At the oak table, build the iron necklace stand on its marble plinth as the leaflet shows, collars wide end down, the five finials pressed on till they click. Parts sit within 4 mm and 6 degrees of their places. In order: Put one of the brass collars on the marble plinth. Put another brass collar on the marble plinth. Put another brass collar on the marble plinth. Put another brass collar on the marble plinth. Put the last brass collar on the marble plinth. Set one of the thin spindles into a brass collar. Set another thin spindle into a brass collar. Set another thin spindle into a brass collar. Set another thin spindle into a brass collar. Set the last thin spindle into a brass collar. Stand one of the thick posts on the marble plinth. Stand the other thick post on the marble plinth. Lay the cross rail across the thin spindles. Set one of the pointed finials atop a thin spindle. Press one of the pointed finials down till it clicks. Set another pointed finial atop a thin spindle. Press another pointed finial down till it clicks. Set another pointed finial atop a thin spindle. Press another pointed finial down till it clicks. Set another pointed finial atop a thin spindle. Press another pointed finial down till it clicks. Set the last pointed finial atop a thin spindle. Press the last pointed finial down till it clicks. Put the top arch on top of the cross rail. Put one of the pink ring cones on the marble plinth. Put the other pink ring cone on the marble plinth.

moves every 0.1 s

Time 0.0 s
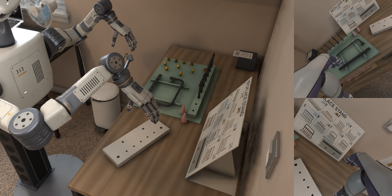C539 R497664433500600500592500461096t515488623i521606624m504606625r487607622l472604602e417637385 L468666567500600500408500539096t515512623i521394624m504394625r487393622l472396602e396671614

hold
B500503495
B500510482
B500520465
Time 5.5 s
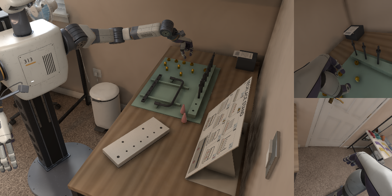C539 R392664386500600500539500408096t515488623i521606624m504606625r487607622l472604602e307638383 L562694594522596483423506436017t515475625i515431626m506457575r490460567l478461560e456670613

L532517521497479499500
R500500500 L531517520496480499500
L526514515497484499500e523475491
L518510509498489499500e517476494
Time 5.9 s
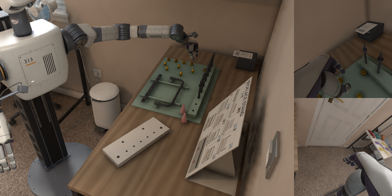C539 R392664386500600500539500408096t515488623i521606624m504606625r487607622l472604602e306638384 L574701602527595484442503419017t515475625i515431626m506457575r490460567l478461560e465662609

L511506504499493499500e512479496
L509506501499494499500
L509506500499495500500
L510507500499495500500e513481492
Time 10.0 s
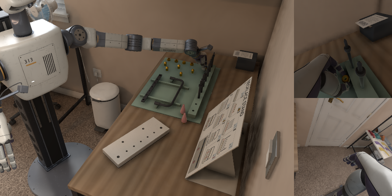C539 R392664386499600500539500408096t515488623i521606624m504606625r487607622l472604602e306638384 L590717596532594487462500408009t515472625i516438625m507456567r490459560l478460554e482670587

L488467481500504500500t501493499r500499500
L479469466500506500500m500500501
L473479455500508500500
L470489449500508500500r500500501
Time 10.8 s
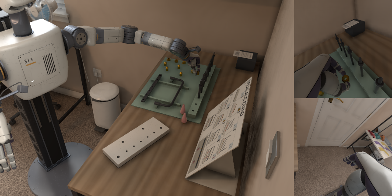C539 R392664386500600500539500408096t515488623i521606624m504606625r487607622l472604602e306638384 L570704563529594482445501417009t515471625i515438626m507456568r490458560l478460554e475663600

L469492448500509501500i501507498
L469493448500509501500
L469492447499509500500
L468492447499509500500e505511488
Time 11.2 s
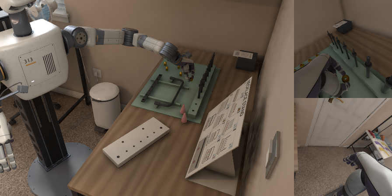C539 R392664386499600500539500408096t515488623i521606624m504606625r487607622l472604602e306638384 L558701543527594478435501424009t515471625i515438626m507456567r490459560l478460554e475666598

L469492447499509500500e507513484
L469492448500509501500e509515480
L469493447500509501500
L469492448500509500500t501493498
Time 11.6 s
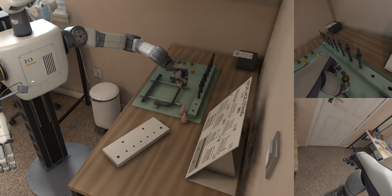C539 R392664386499600500539500408096t515488623i521606624m504606625r487607622l472604602e306638384 L546698523524594475427501432009t515471625i515438626m507456567r490459560l478460554e478672591

L469493448500509500500t501494499i501506499
L469492448500509500500
L469492448500509501500m500500501
L469492447499509501500r500500501e510513461
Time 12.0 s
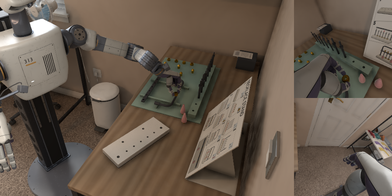C539 R392664386499600500539500408096t515488623i521606624m504606625r487607622l472604602e306638384 L534695503521594473419501441009t515471625i515437626m507456567r490459560l478460554e482680577

L470493448499509500500
L469493448500509500500
L469493448500509500500e507508455
L469495448500509500500e509499458
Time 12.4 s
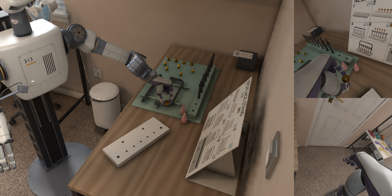C539 R392664386499600500539500408096t515488623i521606624m504606625r487607622l472604602e306638384 L522692483518594470413501451009t515471625i515437626m507456568r490459560l478460554e485684561

L469500448500509500500e510493462
L471511452500508500500e506496466
L474525456499507501500e498507471
L480538465499506501500
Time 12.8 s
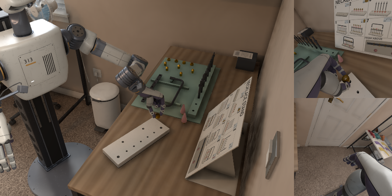C539 R392664386499600500539500408096t515488623i521606624m504606625r487607622l472604602e306638384 L511698465514594469409500460009t515471625i515437626m507456568r490459560l478460554e487683547

L487545477
L493542489500502500500
L497532496
L499519499
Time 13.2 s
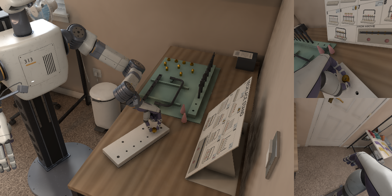C539 R392664386500600500539500408096t515488623i521606624m504606625r487607622l472604602e306638384 L508712460513594469407500462009t515471625i515437626m507456568r490459560l478460554e483690545

L499509500
hold
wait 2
L501500499
L501501499
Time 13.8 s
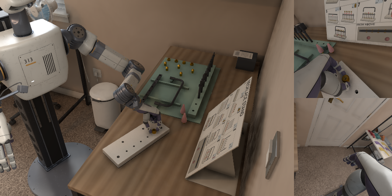C539 R392664386500600500539500408096t515488623i521606624m504606625r487607622l472604602e306638384 L508713460513594468407500462009t515471625i515437626m507456568r490459560l478460554e482691546

hold
Lt501496499i500505499l500500501
Lt500498500i500502500l500500501
Lt500501500i500499500l500500499
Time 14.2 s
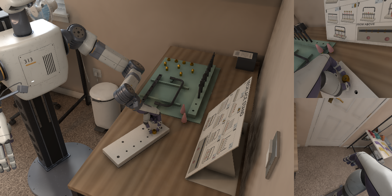C539 R392664386500600500539500408096t515488623i521606624m504606625r487607622l472604602e306638384 L508714460513594468407500462010t515471625i515437626m507456568r490459560l478460555e482691546

Lt500503500i500497500l500500499
Lt500505500i500495500
Lt500505499i500494499m500500502r500500502l500500502
Lt500501499i500497499m500501503r500502503l501501504
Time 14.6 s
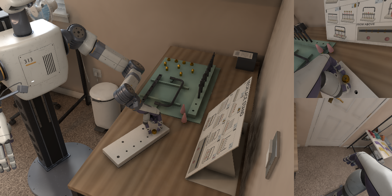C539 R392664386500600500539500408096t515488623i521606624m504606625r487607622l472604602e306638384 L508714460513594468407500462017t515476625i515432626m507456568r490459561l478460554e482691546

Lm500501504r500502503
L500499500r500501503
L500490500t500499500m500500502l500500502
L500479500m499500502e506491496
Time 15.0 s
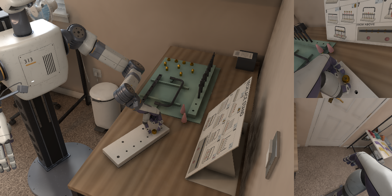C539 R392664386500600500539500408096t515488623i521606624m504606625r487607622l472604602e306638384 L508713460513594468407500462016t515475624i515431625m507457572r490460565l479461558e482690546

L500467499m499499502r500500501e509486493
L500461500
L500465500m500499501
L500475500
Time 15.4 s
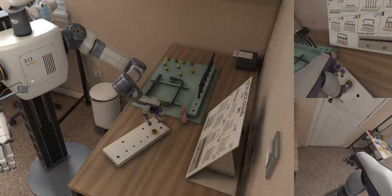C539 R392664386500600500539500408096t515488623i521606624m504606625r487607622l472604602e306638384 L508700460513594468407500462016t515475624i515431625m506457574r490460566l479461559e485685543

L500487500
hold
hold
hold
Lt500501501i500499501m500500501
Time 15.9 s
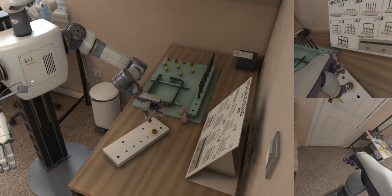C539 R392664386500600500539500408096t515488623i521606624m504606625r487607622l472604602e306638384 L508696460513594468407500462016t515475624i515431625m506457574r490460566l479461559e486684541

Lt499509502i501490502m500499510
Lt499522502i501478502m499486535
Lt500530499i504470499m498463547
Lt501528497i504476497m499447538
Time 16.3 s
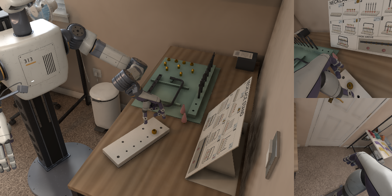C539 R392664386500600500539500408096t515488623i521606624m504606625r487607622l472604602e306638384 L508696460513594468407500462066t515500626i518404627m505434617r490460566l479461559e486684542

Li507485497m501452517
Lt500508498m502471502
Lm502487499
hold
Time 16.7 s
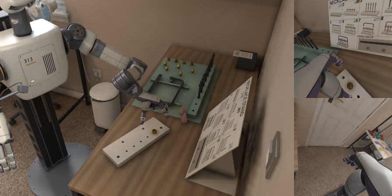C539 R392664386500600500539500408096t515488623i521606624m504606625r487607622l472604602e306638384 L508696460513594468407500462096t515512623i524396625m506395625r490460566l479461559e486684542

L502496503500501500500t500489501i500512500m500512500
L506490508m500512500
L514489519501502500500t500486501i500511500m500512500
L524495533503503500500t500488500i500511500m500512500
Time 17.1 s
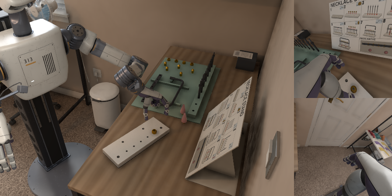C539 R392664386500600500539500408096t515488623i521606624m504606625r487607622l472604602e306638384 L512693464513594469407501464075t515499625i523409625m506408625r490460566l479461559e487683544

L532502546504505500500t500488500i500513500m500512500e504486553
L535505551504506501500t500488500i500511500m500512500e501483560
L535505552503506501500t500489500i500511500m500512500e497480560
L533505551503505501500t500490500i500511500m500512500e494477558
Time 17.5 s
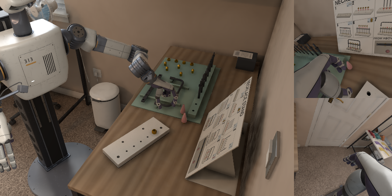C539 R392664386500600500539500408096t515488623i521606624m504606625r487607622l472604602e306638384 L525695484509596473404501471045t515484625i523424626m506424625r490460566l479461559e488677565

L532506552503505500500t500491500i500505500m500505500e490476557
L531506553504505500500t500496500i500505500m500505500e488472553
L531505554504505500500t500497500m500503500e486467551
L530505555504505500500t500499500i500501500m500501500
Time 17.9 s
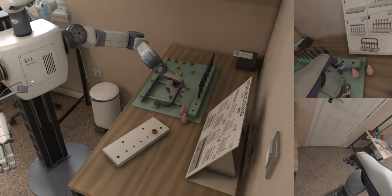C539 R392664386500600500539500408096t515488623i521606624m504606625r487607622l472604602e306638384 L537697504507597477403502478032t515478625i523431626m506430625r490460566l479461559e483666586

L528505554503506500500t500494499i500503499m500503499r500499499l500500499
L527505555504506501500t500498500i500502500m500502500r500499500l500500501
L527505556504506501500t500495499i500503499m500503499r500499499l500500499
L525505556504505500500t500501500i500499500m500499500r500500501l500500501
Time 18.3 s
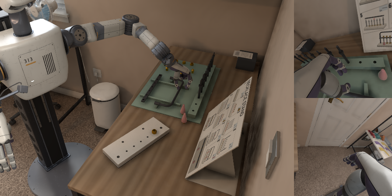C539 R392664386500600500539500408096t515488623i521606624m504606625r487607622l472604602e306638384 L547700525505598482401502486026t515474624i523433625m506433625r490459565l478461559e477649601

L524506556503505500500m500499500
L523506556503505500500
L523506558503505500500
L521505558504505500500
